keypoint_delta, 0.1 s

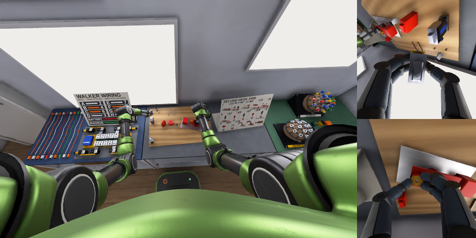R 202 893 471, -2 100 1, -99 -2 -12, 16, tips 0 -17 145, 12 16 146, -12 15 146. L -240 825 516, 71 64 31, -70 56 45, 13, tips 0 15 145, 12 -15 146, -12 -15 146. Base. Camera 1703, 0 87 49, 100 0 0

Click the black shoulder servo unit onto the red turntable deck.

R497501499487499486521500514t500513495i500492497m500492498 L500500500508493495491507506t500470483i500527486m500526486 B500500500
